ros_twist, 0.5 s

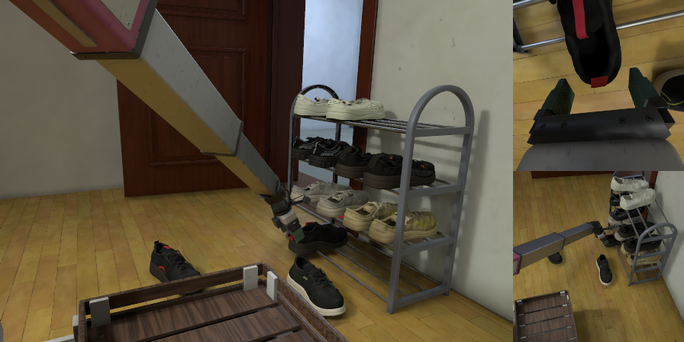R 806 774 107, 45 0 -89, 0 -100 0, 89. Camera 129 -319 640, 42 88 -23, 90 -43 1

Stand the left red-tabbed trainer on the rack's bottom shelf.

twist: {linear: {x: 0.005, y: -0.001, z: -0.041}, angular: {x: 0.01, y: 0.01, z: 0.01}}
gripper: {position: 0.032}
